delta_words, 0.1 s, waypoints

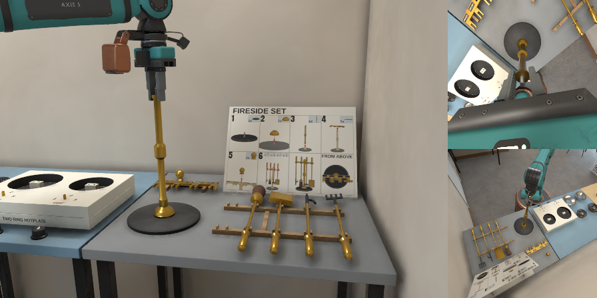R -173 87 977, 0 100 0, 73 0 -68, 26. Base. Camera 425, 0 23 97, 100 2 0

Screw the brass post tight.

R up 1 ccw 12 open 10 B500501500
